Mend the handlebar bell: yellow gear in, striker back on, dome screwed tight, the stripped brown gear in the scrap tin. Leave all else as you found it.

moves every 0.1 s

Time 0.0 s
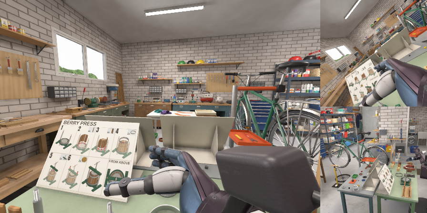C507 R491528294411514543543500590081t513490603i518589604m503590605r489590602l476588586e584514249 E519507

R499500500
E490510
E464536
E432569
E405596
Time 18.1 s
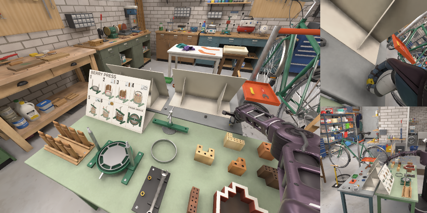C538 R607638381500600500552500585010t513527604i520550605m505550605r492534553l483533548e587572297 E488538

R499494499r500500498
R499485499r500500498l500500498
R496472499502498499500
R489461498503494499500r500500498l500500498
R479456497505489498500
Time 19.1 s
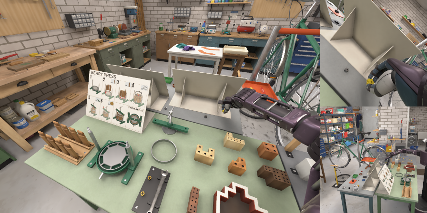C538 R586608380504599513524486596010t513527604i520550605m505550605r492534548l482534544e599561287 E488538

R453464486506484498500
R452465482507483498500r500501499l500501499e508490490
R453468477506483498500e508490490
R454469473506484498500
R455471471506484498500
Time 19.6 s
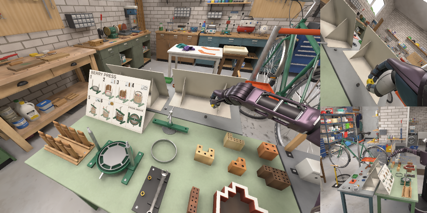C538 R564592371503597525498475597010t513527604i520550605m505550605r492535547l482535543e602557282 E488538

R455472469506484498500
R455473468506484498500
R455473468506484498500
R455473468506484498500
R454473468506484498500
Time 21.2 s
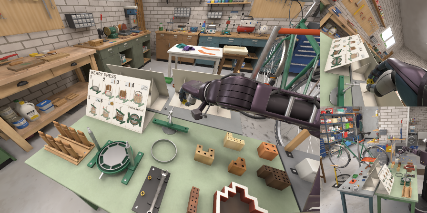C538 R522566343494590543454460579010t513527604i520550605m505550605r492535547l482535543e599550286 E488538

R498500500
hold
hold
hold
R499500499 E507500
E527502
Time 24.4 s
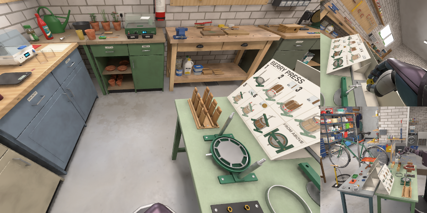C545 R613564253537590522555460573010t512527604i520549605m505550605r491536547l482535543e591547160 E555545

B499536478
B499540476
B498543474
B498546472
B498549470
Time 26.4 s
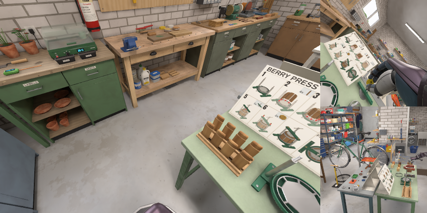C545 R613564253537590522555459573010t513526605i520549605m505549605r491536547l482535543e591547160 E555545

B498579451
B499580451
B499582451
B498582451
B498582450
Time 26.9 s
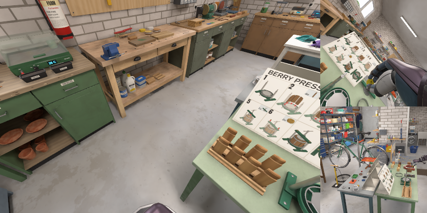C545 R613564253537590522555460573010t513526604i520549605m505549605r491536547l482535543e591547160 E555545

B498582450
B498581451
B498581450
B498580451
B498579452
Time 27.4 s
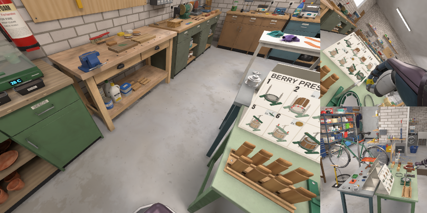C545 R613564253537590522555459573010t513526604i520549605m505549605r491536547l482535543e592547160 E555545

B498578453
Rt500511497 B499577453
B499577453
B498574454
B498574455
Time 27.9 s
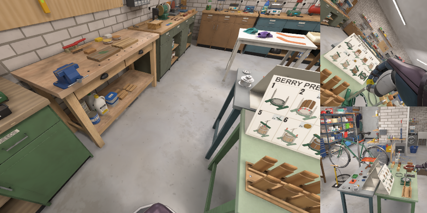C545 R613564253537590522555460573010t512526604i520549605m505549605r491536547l482535543e591547160 E555545

B498571457
B498570458
B498567459
B498565460
B498563461
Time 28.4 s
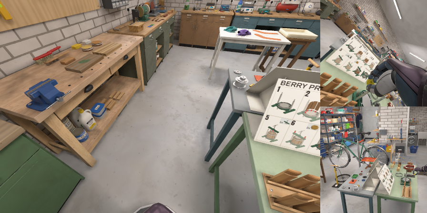C545 R613564253537590522555460573010t512526604i519549605m505549605r491536547l482535543e591547160 E555545

B498560463
B498559464
B498556466
B498553468
B498550470
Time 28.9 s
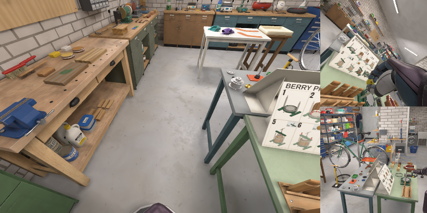C545 R613564253537590522555460573010t512526604i519549605m505549605r491536547l482535543e591547160 E555545

Ri499494498m500497499 B498546472
B498543474
B498540475
B498537477
B498534479
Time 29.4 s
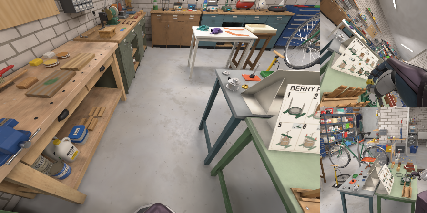C545 R613564253537590522555460573010t512527604i520549605m505550605r491536547l482535543e591547159 E555545

B499530482
B499526484
B499523486
B499519489
B499516491
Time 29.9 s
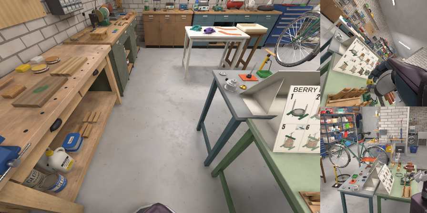C545 R613564253537590522555460573010t512527604i520549605m505550605r491536547l482535543e591547159 E555545

B499512493
B499508495
B500504497
hold
hold
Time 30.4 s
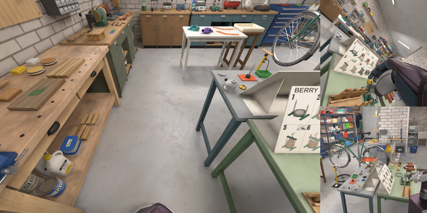C545 R613564253537590522555460573010t512527604i520549605m505550605r491536547l482535543e591547159 E555545

hold
hold
hold
Rm500495498 B500502499
B501505498
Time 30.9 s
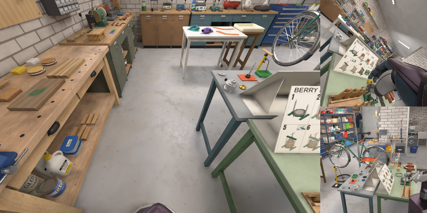C545 R613564253537590522555460573010t512527604i520549605m505550605r491536547l482535543e591547160 E555545

B502508496
B503512495
B503515493
B504519492
B505522490
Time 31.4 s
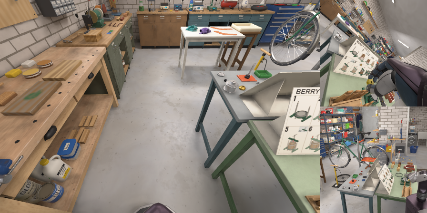C545 R613564253537590522555460573010t512527604i520549605m505550605r491536547l482535543e591547160 E555545

B506526489
B507529488
B507533486
B508536484
B509539483
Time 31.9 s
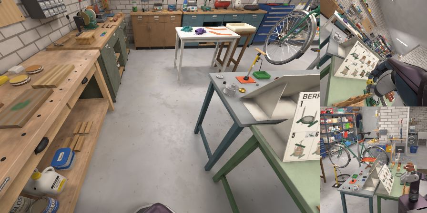C545 R613564253537590522555460573010t512527604i520549605m505550605r491536547l482535543e591547160 E555545

B510542482
B510544481
B511547479
B512550478
B513553477
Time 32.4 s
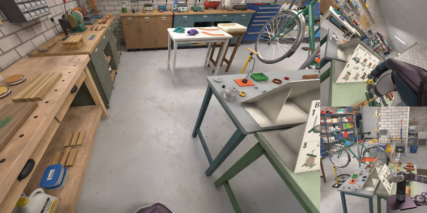C545 R613564253537590522555459573010t512527604i520549605m505550605r491536547l482535543e591547160 E555545

B513556476
B514559474
Rt502511497 B515561473
B515562473
B516565472
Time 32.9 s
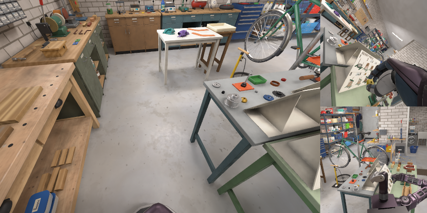C545 R613564253537590522555460573010t512526604i520549605m505550605r491536547l482535543e591547160 E555545

B516567471
B517569470
B517570469
B518572468
B518573468
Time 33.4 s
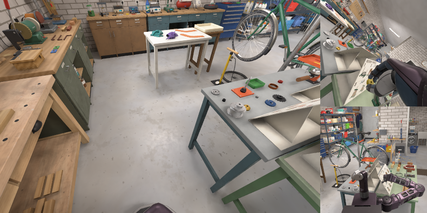C545 R613564253537590522555460573010t512526604i520549605m505549605r491536547l482535543e591547160 E555545

B518575467
B518576467
B519577466
B520578466
B520578466
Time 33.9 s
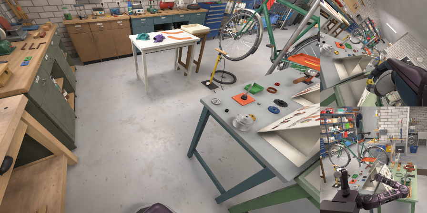C545 R613564253537590522555459573010t512526604i520549605m505549605r491536547l482535543e592547160 E555545

B519579466
B520580465
B520580465
B520579465
B519578466
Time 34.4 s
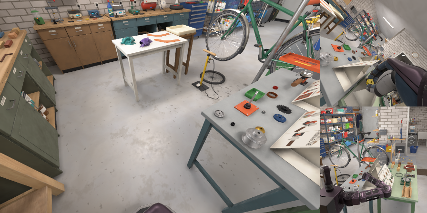C545 R613564253537590522555460573010t512526604i520549605m505549605r491536547l482535543e592547159 E555545

B520579465
B519578466
B519579466
B519578466
B519576466
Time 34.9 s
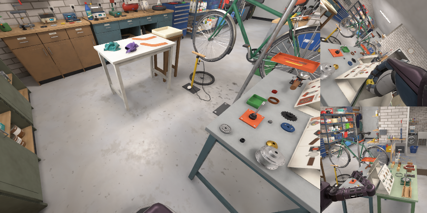C545 R613564253537590522555460573010t512526604i520549605m505549605r491536547l482535543e592547160 E555545

B519575467
B518573468
B518573468
B517571469
B517570470
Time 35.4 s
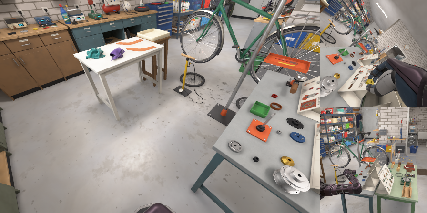C545 R613564253537590522555460573010t512526604i520549605m505549605r491536547l482535543e591547160 E555545

B517568470
B516566471
B515564472
B515561474
B515559474
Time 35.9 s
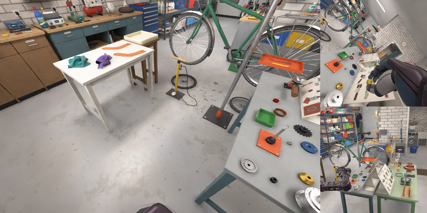C545 R613564253537590522555460573010t512526604i520549605m505549605r491536547l482535543e592547159 E555545

B514558475
B513554476
B512552477
B511549478
B511547480
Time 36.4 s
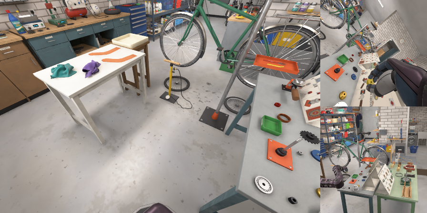C545 R613564253537590522555460573010t512526604i520549605m505549605r491536547l482535543e591547160 E555545

B510543482
B509540483
B508537484
B508534485
B507531486
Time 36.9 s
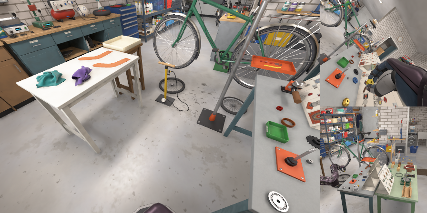C545 R613564253537590522555460573010t512526604i520549605m505549605r491536547l482535543e591547160 E555545

B506528488
B506524489
B505520491
B504517492
B503514494
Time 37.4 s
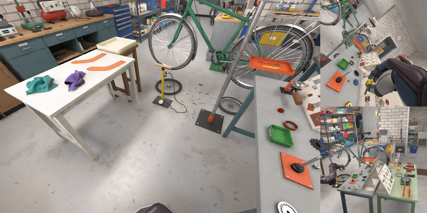C545 R613564252537590522555460573010t512526604i520549605m505549605r491536547l482535543e591547159 E555545

B502511496
B501507497
hold
hold
hold
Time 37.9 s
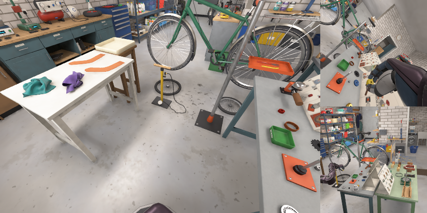C545 R613564253537590522555460573010t512526604i520549605m505549605r491536547l482535543e591547159 E555545

hold
hold
hold
hold
hold
E496500
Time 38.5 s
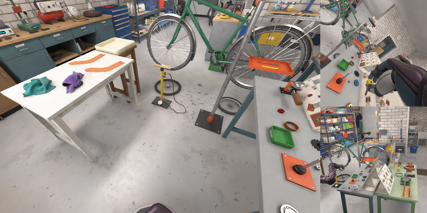C545 R613564253537590522555460573010t512526604i520549605m505549605r491536547l482535543e591547160 E555545

E480500
E452501
E419502
E387503
E361504
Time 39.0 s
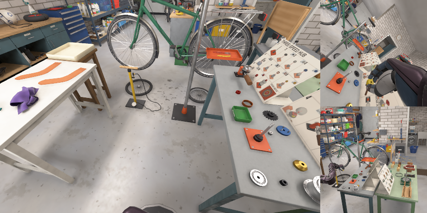C546 R599564289527590533528460587010t512526604i520549605m505549605r491536547l482535543e609547195 E536545

E344504
E336504
E339504
E352503
E374503
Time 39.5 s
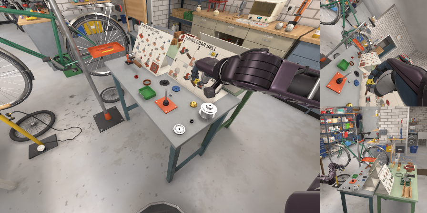C547 R524564344495590543456460580010t512526604i520549605m505549605r491536547l482535543e600547286 E489547

E403502
E439502
hold
hold
hold
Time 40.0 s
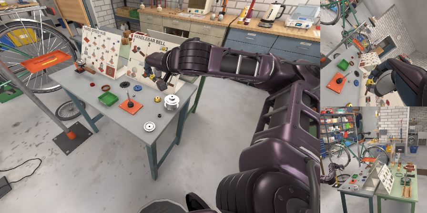C547 R492563347483590540436460565010t512526604i520549605m505549605r491536547l482535543e581547312 E473547

hold
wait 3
B501501499
B504504498
B508508496
B511512495
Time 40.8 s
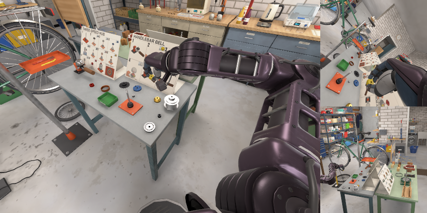C547 R492563347483590540436459565010t512526604i520549605m505549605r491536547l482535543e580547312 E473547

B514516493
B518520491
B522523489
B525526488
B528530486
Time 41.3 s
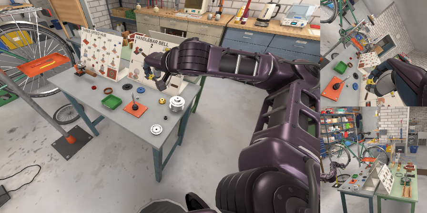C547 R492563347483590540436459565010t512526604i520549605m505549605r491536547l482535543e580547312 E473547

B530533485
B533536483
B536539482
B540542481
B542544480
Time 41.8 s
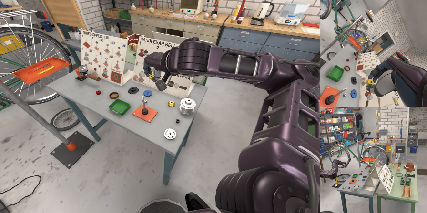C547 R492563347483590540436459565010t512526604i520549605m505549605r491536547l482535543e581547312 E473547

B544547478
B546548477
B548550476
B550552476
B551554475
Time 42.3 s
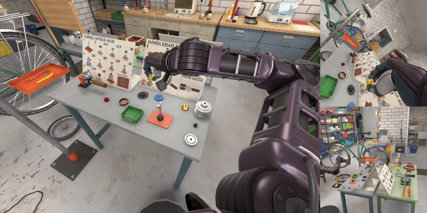C547 R492563347483590540436459565010t512526604i520549605m505549605r491536547l482535543e580547312 E473547

B552555474
B554557473
B555557473
B555557474
B555557473
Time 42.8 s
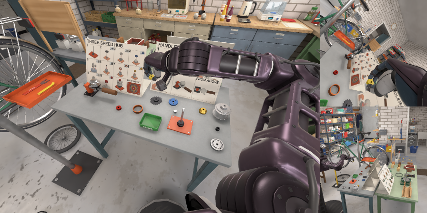C547 R492563347483590540436460565010t512526604i520549605m505549605r491536547l482535543e581547312 E473547

B555558473
B555557473
B554557473
B553556474
B553556474
